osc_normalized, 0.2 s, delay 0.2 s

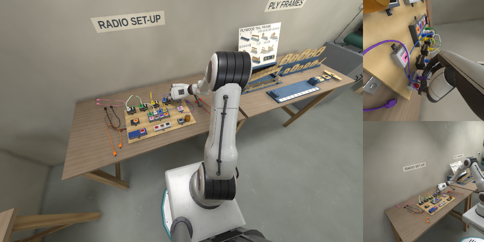R 727 9 50, 73 6 -68, -3 100 6, 0, tips 23 54 153, 27 82 156, 9 64 89, -14 61 79, -31 59 72. Base. Camera 12 138 715, 57 -14 -81, -25 -97 0

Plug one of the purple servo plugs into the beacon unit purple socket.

[0.008, 0.004, 0.007, 0.000, 0.000, 0.000, 0.99, -0.003, -0.018, 0.012, 0.003, 0.013, 0.013, 0.000, 0.000, 0.000, 0.000, 0.000, 0.000, 0.000, 0.000, 0.000, 0.000, 0.000, 0.000]
